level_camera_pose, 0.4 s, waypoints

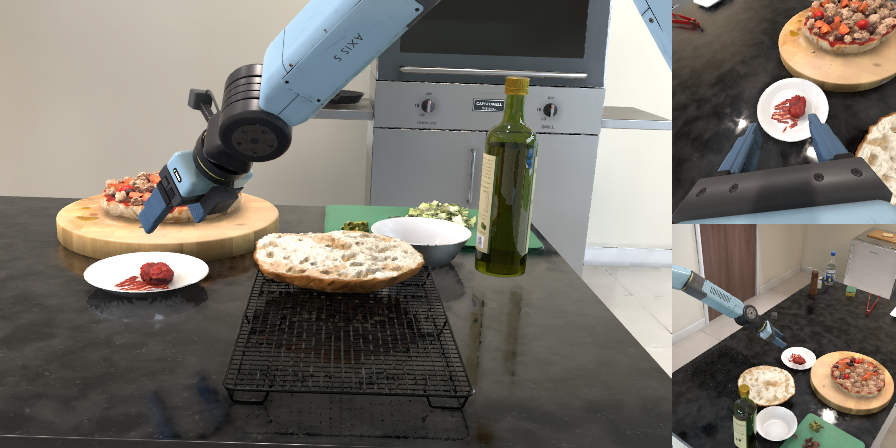R -201 266 974, -53 67 51, 69 -1 72, 66. Camera 1291, 1 27 96, 100 -3 0
R450566493447567551569499572066

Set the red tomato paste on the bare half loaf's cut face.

R442575506469575558588500547066
